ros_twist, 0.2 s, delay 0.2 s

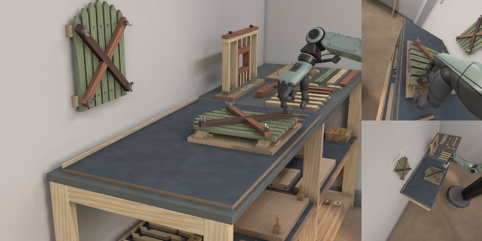R 478 -250 90, 0 0 -100, 80 60 0, 38, tips 19 16 140, 20 94 141, 8 53 89, -13 48 79. Base. Camera 726 1496 580, 9 -95 -29, -100 -8 -2

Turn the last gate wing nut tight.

twist: {linear: {x: -0.033, y: -0.079, z: 0.000}, angular: {x: 0.02, y: 0.00, z: 0.38}}
gripper: {position: 0.040}
thumb: {thumb_x: 0.000, thumb_y: 0.000, thumb_z: 0.000}
index: {index_x: 0.000, index_y: 0.000, index_z: 0.000}
middle: {middle_x: 0.000, middle_y: 0.000, middle_z: 0.000}
ring: {ring_x: 0.000, ring_y: 0.000, ring_z: 0.000}
cmd_vel: {linear: {x: 0.000, y: 0.000}, angular: {z: 0.00}}
